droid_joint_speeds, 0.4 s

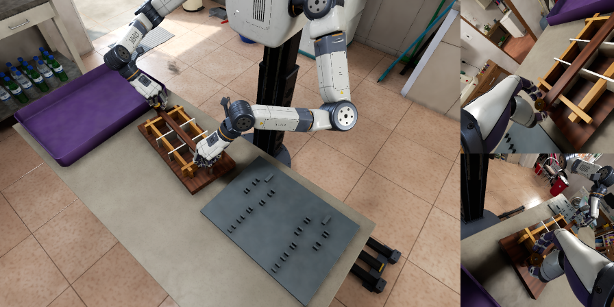R joints 39 44 -46 92 92 -84 -75, 471 -193 110, 0 0 -100, -30 95 0, 34, tips 14 22 124, 24 71 125, 6 71 125, -10 40 61, -22 40 55. L joints 25 37 -36 108 38 -67 12, 535 159 110, 1 -1 -100, -87 49 -1, 32, tips 17 -23 125, 23 -71 126, 7 -70 125, -10 -40 61, -21 -39 56. Torso joints 844. Base. Camera 907 587 905, -44 -40 -80, -66 75 -1

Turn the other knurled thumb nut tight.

[0.09, -0.08, -0.06, -0.12, 0.04, -0.19, -0.28, 0.66, 0.001, 0.003, 0.000, 0.000, -0.004, 0.003, 0.000, 0.000, 0.000, 0.000, 0.002, 0.010, -0.001, 0.000, 0.003, -0.06, -0.08, 0.03, 0.06, -0.31, -0.13, 0.36, 0.66, -0.003, -0.001, 0.000, 0.000, 0.003, 0.000, 0.000, 0.000, 0.000, 0.000, 0.001, 0.002, -0.001, 0.000, 0.003, 0.000, 0.000, 0.000, 0.000]
